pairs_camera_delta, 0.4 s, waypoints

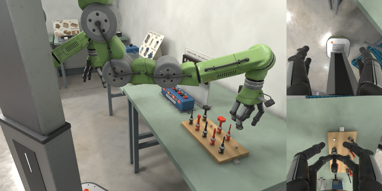R 389 103 776, 1 90 44, -94 16 -31, 45, tips 18 -31 147, 18 30 147, -18 12 142, -18 -13 142. L -256 -76 1102, 0 90 44, 86 23 -46, 126, tips 18 74 147, 18 -74 147, -18 -74 147, -18 74 147. Base. Camera 588, 0 -90 -44

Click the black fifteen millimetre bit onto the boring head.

R: position x=-37 y=-51 z=+75 rotation rx=+0.0 ry=-0.3 rz=+0.4 grip=+1 index index_x=+0 index_y=+0 index_z=+0 middle middle_x=+0 middle_y=-14 middle_z=-7 ring ring_x=+0 ring_y=+14 ring_z=-7 | L: position x=+0 y=+0 z=+1 rotation rx=-0.1 ry=+0.0 rz=-0.1 | base forward=+0 left=+0 turn_left=+0.0
